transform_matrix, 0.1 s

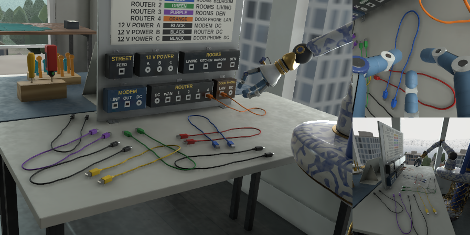R 537 91 937, 43 63 -65, -32 -56 -76, 29, tips 0 -22 147, 20 11 147, -19 11 146. Base. Camera -709 979 1315, 85 -41 -32, -41 -91 7
matrix: 0.843 -0.324 0.429 0.537 -0.536 -0.559 0.632 0.091 0.035 -0.763 -0.645 0.937; gripper: 0.029; thumb: 0.000 -0.022 0.147; index: 0.020 0.011 0.147; middle: -0.019 0.011 0.146
base: 0.000 0.000 0.000

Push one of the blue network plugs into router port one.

matrix: 0.949 -0.180 0.258 0.520 -0.313 -0.621 0.718 0.111 0.031 -0.762 -0.646 0.935; thumb: 0.000 -0.022 0.146; index: 0.020 0.011 0.146; middle: -0.020 0.012 0.146
